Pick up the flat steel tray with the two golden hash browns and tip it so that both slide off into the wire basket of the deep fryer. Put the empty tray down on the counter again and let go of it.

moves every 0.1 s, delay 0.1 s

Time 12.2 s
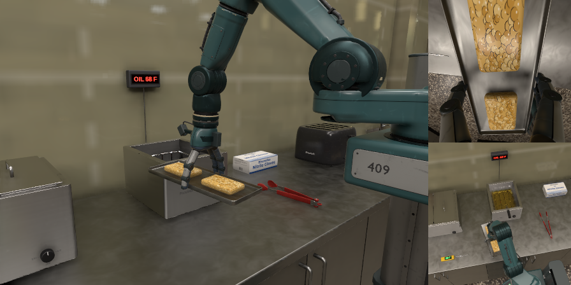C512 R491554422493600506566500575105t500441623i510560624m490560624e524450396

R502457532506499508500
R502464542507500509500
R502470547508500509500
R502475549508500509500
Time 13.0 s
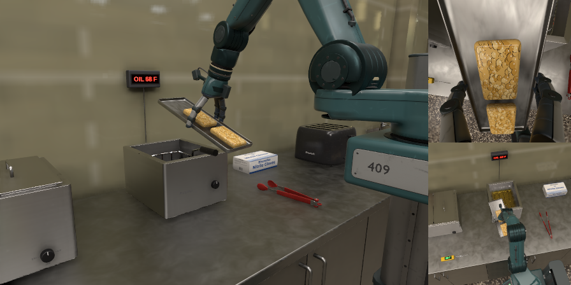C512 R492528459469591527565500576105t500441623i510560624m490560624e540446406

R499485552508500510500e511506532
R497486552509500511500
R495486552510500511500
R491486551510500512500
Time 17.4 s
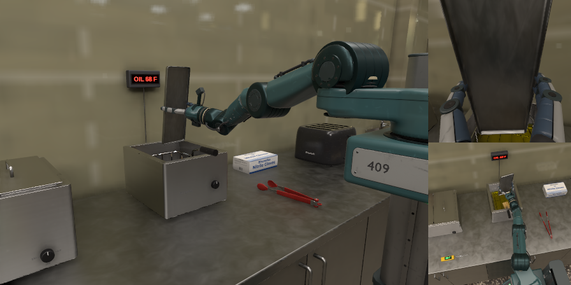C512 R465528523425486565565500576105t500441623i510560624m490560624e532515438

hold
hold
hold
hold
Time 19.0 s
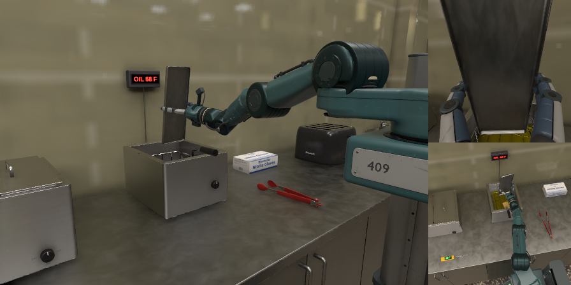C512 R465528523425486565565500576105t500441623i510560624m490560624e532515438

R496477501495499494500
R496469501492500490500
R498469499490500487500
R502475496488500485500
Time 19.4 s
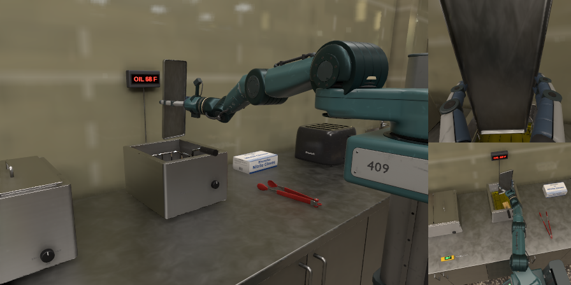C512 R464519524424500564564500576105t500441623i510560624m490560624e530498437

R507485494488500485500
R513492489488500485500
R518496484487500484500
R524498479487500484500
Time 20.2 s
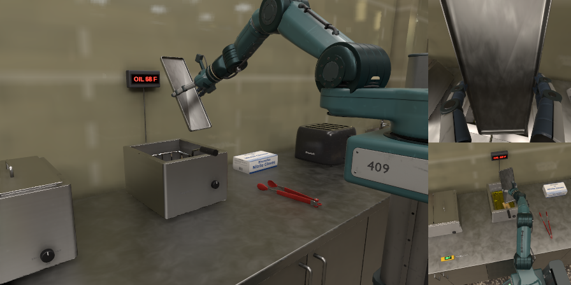C512 R480515511437555555565500576105t500441623i510560624m490560624e541460431

R525510454487500484500
R517512448487499484500
R512514445488500485500
R507515443489500486500
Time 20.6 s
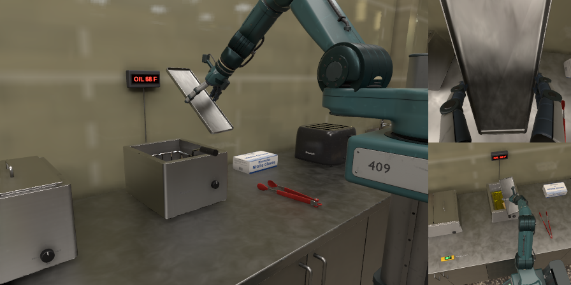C512 R489520491450576543565500576105t500441623i510560624m490560624e542451419

R503515443489500487500
R500515444490500488500
R498516444490500489500
R497517444491500489500
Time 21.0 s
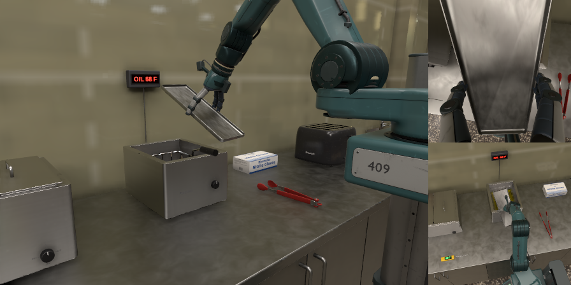C512 R490525471463587532565500576105t500441623i510560624m490560624e539448410

R496518444491500489500
R495521445491500489500
R495524448491500489500
R496529452491500490500
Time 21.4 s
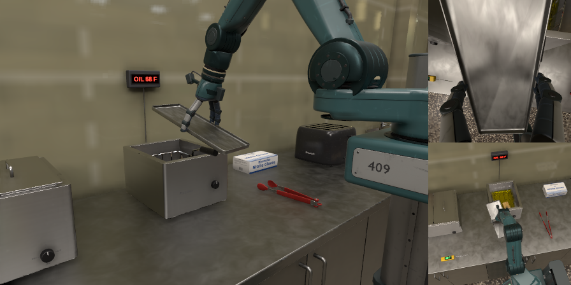C512 R488535445479596519566500575105t500441623i510560624m490560624e531448398

R497534457492500490500
R498542466493501491500
R498549477493501492500
R500553488494501494500
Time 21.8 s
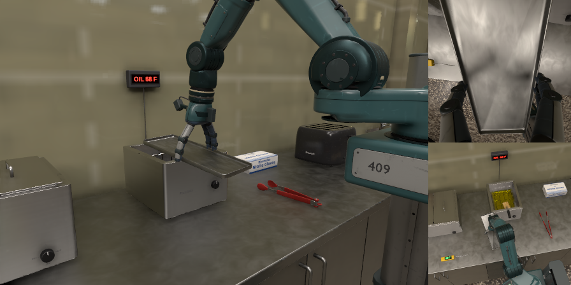C512 R486552428492599507566500575105t500441623i510560624m490560624e519456399

R501554496496501496500
R501554499497501497500
R501553499498501498500
R502552500499501499500t500531504m500477505
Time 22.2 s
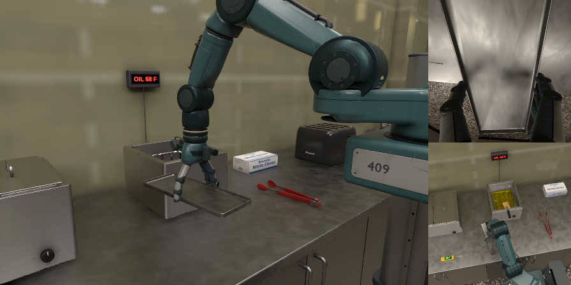C512 R486576426499600501567500574105t500441623i510560624m490560624e509473407

R502550500
R501547500500501500500
R501543499
R501537500
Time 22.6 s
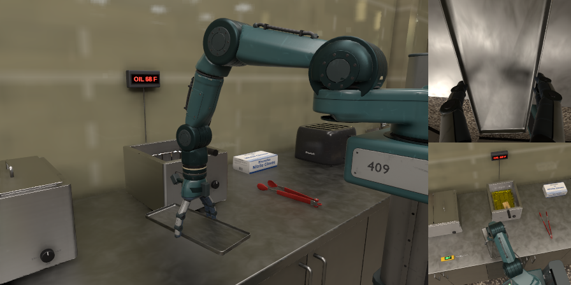C512 R486597426501600499568500573105t500441623i510560624m490560624e505491411

R501531500
R501524500
R501517499
R501512499
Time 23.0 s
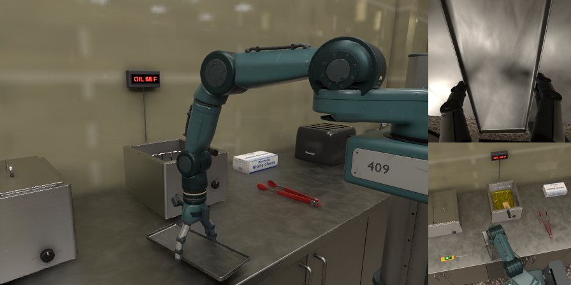C512 R486610427501600500568500573105t500441623i510560624m490560624e505502411

R501508500
R501504500
hold
hold
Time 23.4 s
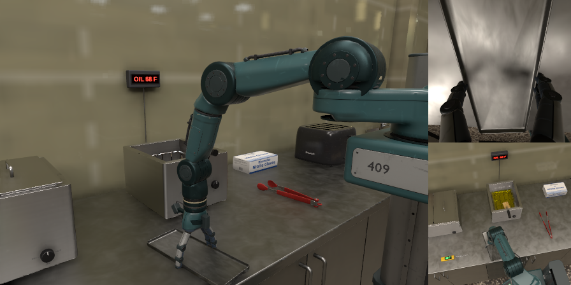C512 R486614427500600500568500573105t500441623i510560624m490560624e505504411

hold
hold
R501499500
R501500501
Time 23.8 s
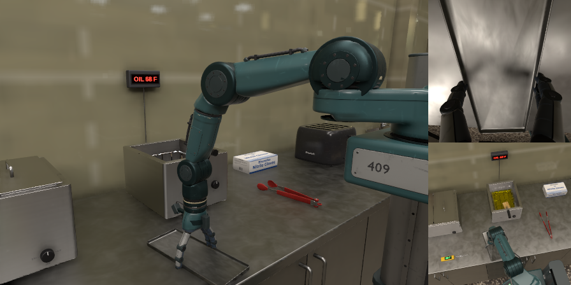C512 R486613427500600500568500573105t500441623i510560624m490560624e505504411

hold
hold
Rt500524504i500481505m500483505
Rt500508502i500494502m500494502
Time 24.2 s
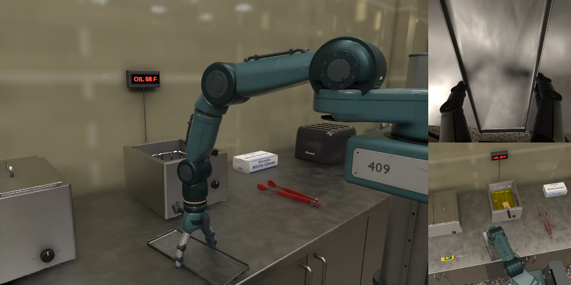C512 R486614427500600500568500573105t500441623i510560624m490560624e505505412

Rt500499500i500501500m500501500
Rt500498500i500502499m500502499
Rt500497500i500503499m500503499
Rt500497499i500504498m500504498
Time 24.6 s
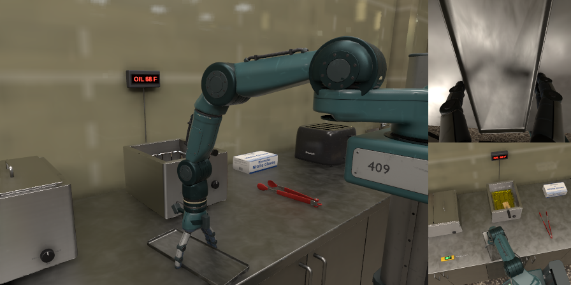C512 R486614427500600500568500573106t500438622i510563623m490563623e505505412

Rt500495498i500504498m500504498
Rt500495497i500502499m500502499
hold
Rt500499499
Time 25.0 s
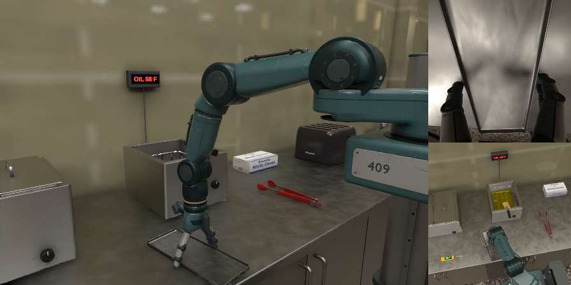C512 R486614427500600500568500573106t500433620i510566621m490566621e505505412

hold
hold
R501498500t500498499i500503498m500503498
R501491500t500493496i500507495m500507495
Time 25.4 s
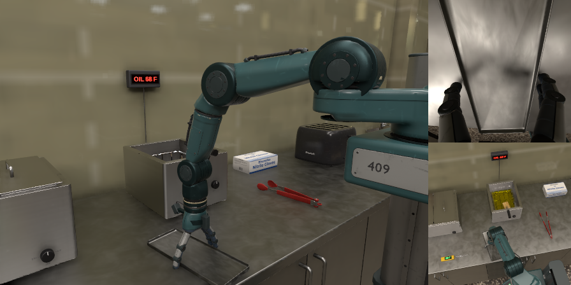C512 R486614427500600500568500573106t500432620i510566621m490567621e505505412

R501482499
R501473499i500505497
R502466498
R505461495
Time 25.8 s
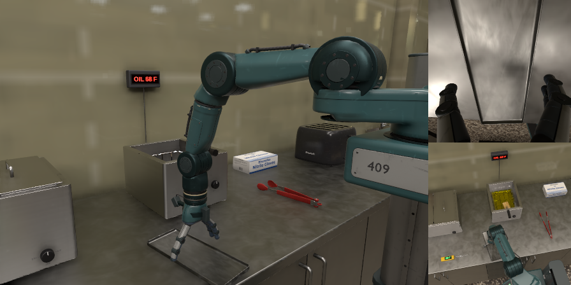C512 R486605427500600500568500573106t500426616i510573617m490573617e505494411

R508458492
R509460490
R510465489e507465494
R509473491
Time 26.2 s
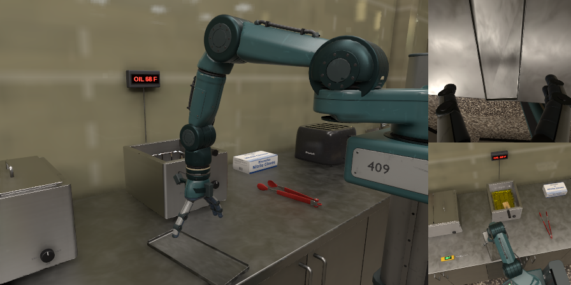C512 R489588423500600500568500573106t500425616i510574616m490573616e508477408

R507480494
R504489496
hold
hold
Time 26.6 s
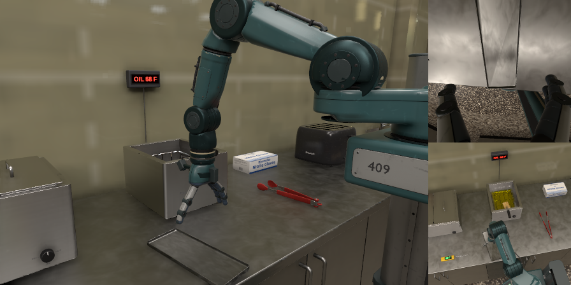C512 R491581421500600500568500573106t500425616i510574616m490573616e509472406

hold
hold
hold
R501499499
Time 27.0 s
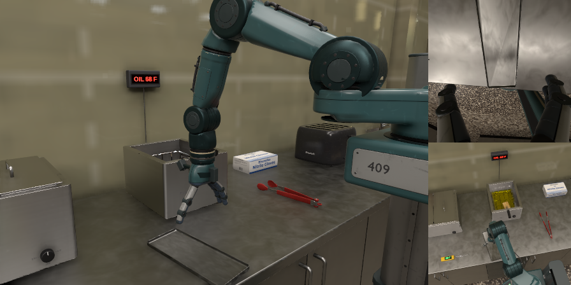C512 R491581421500600500568500573106t500425616i510574616m490573616e509472406

hold
hold
hold
hold
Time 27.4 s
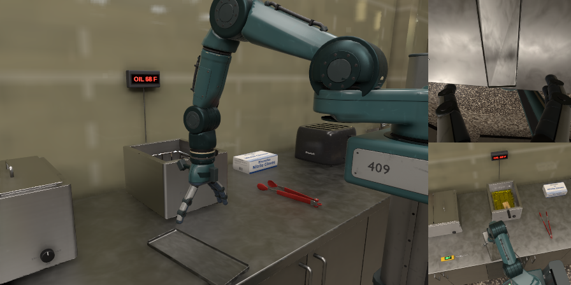C512 R491581421500600500568500573106t500425616i510574616m490573616e509472406

hold
hold
hold
hold
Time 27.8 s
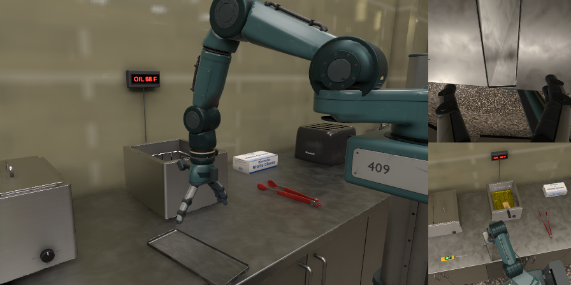C512 R491581421500600500568500573106t500425616i510574616m490573616e509472406

hold
hold
hold
hold
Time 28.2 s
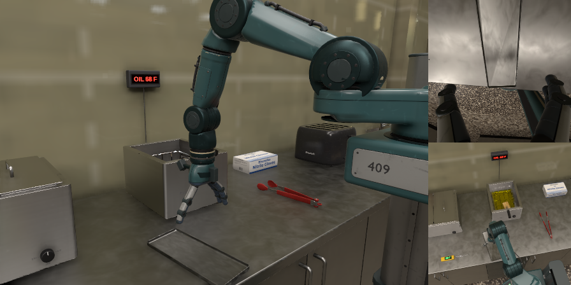C512 R491581421500600500568500573106t500425616i510574616m490573616e509472406

done
